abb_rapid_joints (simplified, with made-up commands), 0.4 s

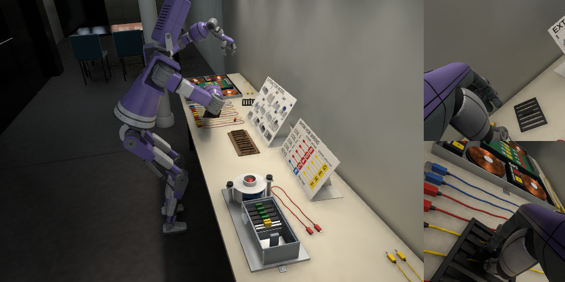R joints 82 7 -90 96 39 -55 25, 376 187 25, 0 0 -100, 36 93 0, 5, tips 15 36 125, 24 56 126, 6 56 125, -10 40 63. L joints 119 68 -65 102 80 -81 24, 540 318 368, 0 0 -100, -99 15 0, 30, tips 15 -24 124, 24 -67 126, 6 -70 126, -10 -40 66. Torso joints 404. Base. Camera 41 -1719 883, 14 86 -49, 98 -20 -6
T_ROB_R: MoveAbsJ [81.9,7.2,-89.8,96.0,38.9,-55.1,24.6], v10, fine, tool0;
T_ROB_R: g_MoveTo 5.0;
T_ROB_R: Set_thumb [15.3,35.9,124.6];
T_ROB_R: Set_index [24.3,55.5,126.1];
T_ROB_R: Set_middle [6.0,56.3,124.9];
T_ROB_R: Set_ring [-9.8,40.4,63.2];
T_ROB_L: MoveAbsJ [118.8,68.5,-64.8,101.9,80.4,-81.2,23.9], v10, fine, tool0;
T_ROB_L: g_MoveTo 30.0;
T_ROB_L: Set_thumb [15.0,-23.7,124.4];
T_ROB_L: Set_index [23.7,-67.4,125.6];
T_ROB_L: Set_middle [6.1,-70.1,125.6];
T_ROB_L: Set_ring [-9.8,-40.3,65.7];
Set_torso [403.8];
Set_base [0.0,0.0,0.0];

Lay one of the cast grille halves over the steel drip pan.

T_ROB_R: MoveAbsJ [82.3,7.4,-89.5,96.8,39.3,-55.7,24.7], v10, fine, tool0;
T_ROB_R: g_MoveTo 0.0;
T_ROB_R: Set_thumb [17.2,55.0,117.6];
T_ROB_R: Set_index [22.1,44.9,121.9];
T_ROB_R: Set_middle [5.5,49.6,121.4];
T_ROB_R: Set_ring [-9.8,40.4,60.2];
T_ROB_L: MoveAbsJ [118.3,68.3,-64.9,101.7,80.1,-80.6,23.8], v10, fine, tool0;
T_ROB_L: g_MoveTo 23.1;
T_ROB_L: Set_thumb [14.9,-25.4,124.4];
T_ROB_L: Set_index [23.6,-65.7,125.6];
T_ROB_L: Set_middle [6.1,-66.4,125.6];
T_ROB_L: Set_ring [-9.8,-40.3,66.7];
Set_base [-0.1,-0.1,0.0];
